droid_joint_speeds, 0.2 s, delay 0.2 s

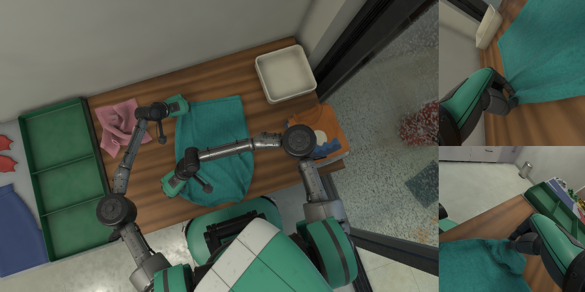R joints 98 10 -104 94 117 -45 -41, 344 160 48, -9 0 -100, -36 93 3, 0, tips 13 42 126, 16 56 127, 6 45 63, -10 43 56, -22 42 51. L joints 88 25 -91 58 115 -49 -76, 649 62 15, 26 0 -97, 0 100 -1, 0, tips 15 -39 123, 16 -55 124, 7 -45 63, -10 -43 56, -22 -42 51. Torso joints 203. Base. Camera 282 23 1164, 16 -5 -99, -31 -95 0

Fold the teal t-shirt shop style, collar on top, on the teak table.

[0.11, 0.22, -0.06, 0.24, 0.05, 0.21, 0.16, 1.00, 0.000, 0.000, 0.000, 0.000, 0.000, 0.000, 0.000, 0.000, 0.000, 0.000, 0.000, 0.000, 0.000, 0.000, 0.000, 0.07, -0.03, -0.02, -0.05, -0.04, -0.12, 0.01, 1.00, -0.005, 0.030, 0.011, -0.006, -0.030, 0.015, 0.000, 0.000, 0.000, 0.000, 0.000, 0.000, 0.000, 0.000, 0.000, 0.006, 0.000, 0.000, 0.00]
